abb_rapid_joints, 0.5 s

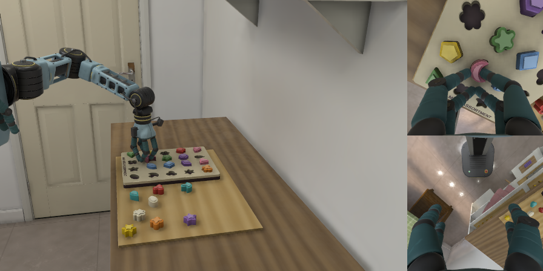R joints 119 28 -80 120 125 -97 6, 283 -37 1220, 0 0 -100, 0 100 0, 112, tips 19 -66 131, 19 66 131, -19 66 131, -19 -66 131. L joints 84 115 -103 114 -95 73 -14, 268 529 949, 0 0 -100, 97 -23 0, 12, tips 19 14 130, 19 -13 130, -19 -5 130, -19 6 130. Torso joints 774. Base. Camera 1051 -463 1513, -45 82 -36, 88 48 2
T_ROB_R: MoveAbsJ [119.3,28.0,-80.0,119.8,124.5,-96.5,6.2], vmax, fine, tool0;
T_ROB_R: g_MoveTo 111.7;
T_ROB_R: Set_thumb [18.6,-65.8,131.2];
T_ROB_R: Set_index [18.6,65.7,131.2];
T_ROB_R: Set_middle [-18.6,65.7,131.2];
T_ROB_R: Set_ring [-18.6,-65.7,131.2];
T_ROB_L: MoveAbsJ [84.5,115.3,-103.0,114.1,-95.5,72.7,-14.0], vmax, fine, tool0;
T_ROB_L: g_MoveTo 11.7;
T_ROB_L: Set_thumb [18.8,14.5,130.5];
T_ROB_L: Set_index [18.6,-13.4,130.4];
T_ROB_L: Set_middle [-18.6,-5.4,130.2];
T_ROB_L: Set_ring [-18.6,6.1,130.0];
Set_torso [773.5];
Set_base [0.0,0.0,0.0];

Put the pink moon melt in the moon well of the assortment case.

T_ROB_L: MoveAbsJ [84.2,115.1,-103.7,113.9,-95.9,71.4,-13.9], vmax, fine, tool0;
T_ROB_L: g_MoveTo 0.0;
T_ROB_L: Set_thumb [18.8,6.3,127.3];
T_ROB_L: Set_index [18.6,-1.0,125.2];
T_ROB_L: Set_middle [-18.6,5.2,124.9];
T_ROB_L: Set_ring [-18.6,-4.5,124.9];
Set_base [-0.1,0.1,0.0];
